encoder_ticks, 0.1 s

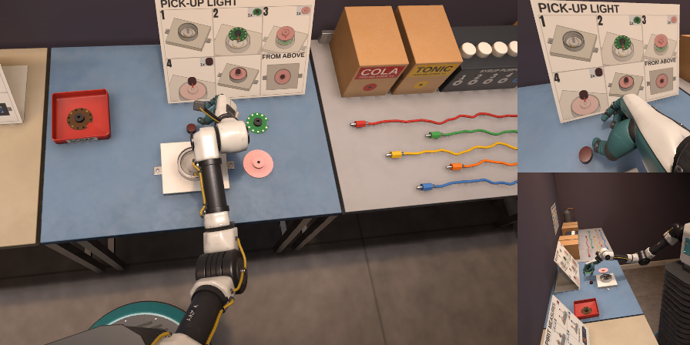R joints 31 29 75 28 -56 48, 634 -438 61, 40 43 -81, 73 -69 0, 21, tips 15 22 124, 15 72 125, 6 43 74, -10 40 66, -21 39 60. Torso joints 365. Base. Camera 82 -281 1075, 31 -22 -92, -32 -94 12
2396,2378,2904,2365,1405,2594,21,15,22,124,15,72,125,6,43,74,-10,40,66,-21,39,60,365,0,0,2048

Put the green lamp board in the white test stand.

2384,2442,2876,2422,1432,2592,21,15,22,124,15,73,125,6,43,74,-10,40,66,-21,39,60,365,0,0,2048
